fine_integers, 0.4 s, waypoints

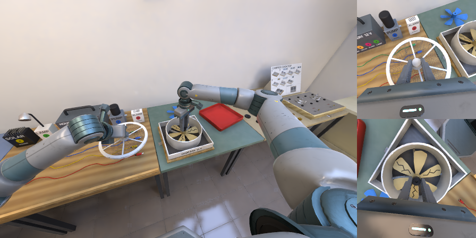R 631 -229 79, 0 0 -100, -52 86 0, 30. L 611 113 156, 60 -14 -78, -23 -97 0, 31. Camera 136 -27 610, 72 -24 -65, -32 -95 0
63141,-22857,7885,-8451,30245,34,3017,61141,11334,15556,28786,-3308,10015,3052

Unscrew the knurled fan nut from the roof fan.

63161,-22878,7950,-7586,30500,50,3848,61143,11327,15602,28780,-3309,10025,2057
